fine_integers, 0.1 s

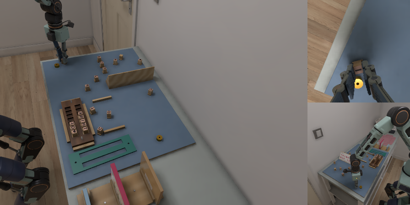R 400 280 46, 0 -1 -100, 65 -76 0, 17. Base. Camera 351 -778 781, 37 59 -72, 90 -42 11
40029,28014,4594,29398,10892,-113,1674,0,0,0

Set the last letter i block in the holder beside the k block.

40029,28014,5094,29446,10763,-113,1092,0,-11,0
